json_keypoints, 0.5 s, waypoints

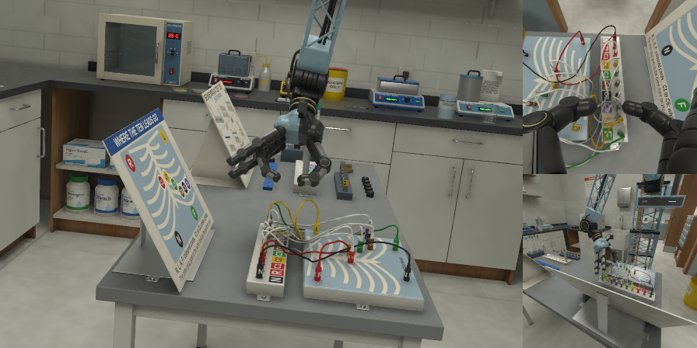R 634 -206 952, 21 63 -75, 96 -28 4, 35, tips 0 -31 158, 30 124 157, 0 28 160, -30 125 157. Camera 908 1137 1298, -15 -96 -24, -99 13 9
{"arm": {"points": [608.2, -281.3, 1042.3, 607.1, -198.5, 951.2, 660.3, -213.9, 953.4], "thumb": [0.0, -30.5, 157.6], "index": [30.3, 124.4, 157.1], "middle": [0.0, 28.2, 160.0], "ring": [-30.3, 124.9, 156.8]}}

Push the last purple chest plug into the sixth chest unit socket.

{"arm": {"points": [533.1, -204.9, 1069.6, 560.8, -156.8, 959.8, 597.4, -197.5, 964.9], "thumb": [0.0, -30.4, 158.0], "middle": [0.0, 28.3, 159.9], "ring": [-30.3, 124.8, 156.8]}}
